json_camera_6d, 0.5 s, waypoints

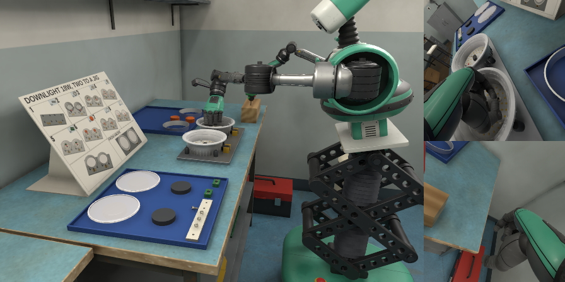R 293 -297 1682, -1 93 37, -92 -16 37, 35, tips 15 13 125, 15 81 125, 6 43 74, -10 40 66, -22 39 59. L -12 -48 1290, -4 94 34, 22 -32 92, 0, tips 17 -36 107, 19 -53 108, 7 -44 66, -10 -42 58, -22 -41 53. Base. Camera 1229, 0 -93 -36
{"right": {"position": [0.293, -0.297, 1.682], "rotation": [-0.403, 0.337, -0.851, -0.915, -0.155, 0.372], "gripper": 0.035, "thumb": [0.015, 0.013, 0.125], "index": [0.015, 0.081, 0.125], "middle": [0.006, 0.043, 0.074], "ring": [-0.010, 0.040, 0.066], "little": [-0.022, 0.039, 0.059]}, "left": {"position": [-0.012, -0.048, 1.290], "rotation": [-0.975, -0.111, 0.190, 0.216, -0.319, 0.923], "gripper": 0.000, "thumb": [0.017, -0.036, 0.107], "index": [0.019, -0.053, 0.108], "middle": [0.007, -0.044, 0.066], "ring": [-0.010, -0.042, 0.058], "little": [-0.022, -0.041, 0.053]}, "base": [0.000, 0.000, 0.000]}

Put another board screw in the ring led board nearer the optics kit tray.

{"right": {"position": [0.293, -0.297, 1.682], "rotation": [-0.403, 0.338, -0.850, -0.915, -0.155, 0.372], "gripper": 0.035, "thumb": [0.015, 0.012, 0.125], "index": [0.015, 0.080, 0.126], "middle": [0.006, 0.044, 0.075], "ring": [-0.010, 0.041, 0.066], "little": [-0.021, 0.039, 0.059]}, "left": {"position": [-0.012, -0.048, 1.290], "rotation": [-0.975, -0.110, 0.190, 0.216, -0.319, 0.923], "gripper": 0.006, "thumb": [0.017, -0.032, 0.107], "index": [0.018, -0.061, 0.108], "middle": [0.007, -0.044, 0.071], "ring": [-0.010, -0.042, 0.061], "little": [-0.022, -0.041, 0.055]}, "base": [0.000, 0.000, 0.000]}
